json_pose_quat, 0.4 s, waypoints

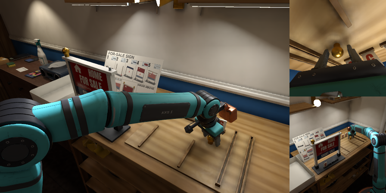R 804 -293 34, 33 -13 -93, 37 93 0, 58. Base. Camera 202 -448 600, 64 57 -52, 65 -76 -4
{"arm": {"position": [0.804, -0.293, 0.034], "rotation": [0.178, 0.184, 0.966, -0.035], "gripper": 0.058}, "base": [0.000, 0.000, 0.000]}

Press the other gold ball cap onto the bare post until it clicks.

{"arm": {"gripper": 0.011}}
